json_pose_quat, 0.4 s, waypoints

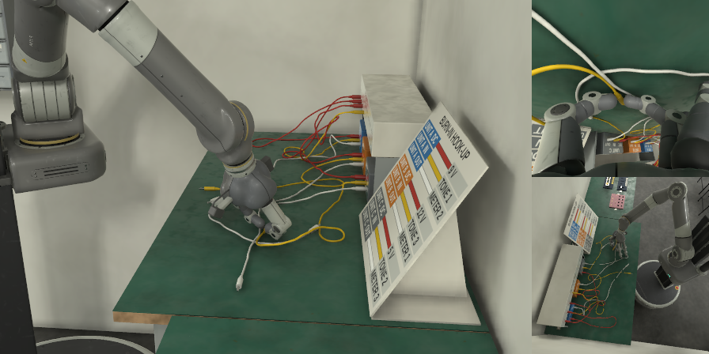R 419 -348 7, 40 20 -89, -28 96 9, 10, tips 0 -18 158, 30 125 157, 0 16 160, -30 120 161. Base. Camera -120 -1391 560, 43 83 -35, 89 -46 0
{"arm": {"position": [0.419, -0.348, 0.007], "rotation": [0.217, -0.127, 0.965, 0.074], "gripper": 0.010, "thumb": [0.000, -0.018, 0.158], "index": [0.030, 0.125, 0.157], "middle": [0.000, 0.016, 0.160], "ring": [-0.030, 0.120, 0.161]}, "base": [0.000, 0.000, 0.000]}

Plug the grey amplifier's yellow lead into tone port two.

{"arm": {"position": [0.419, -0.349, 0.006], "gripper": 0.002, "thumb": [0.000, -0.014, 0.158], "index": [0.030, 0.123, 0.158], "middle": [0.000, 0.009, 0.158], "ring": [-0.030, 0.124, 0.158]}}
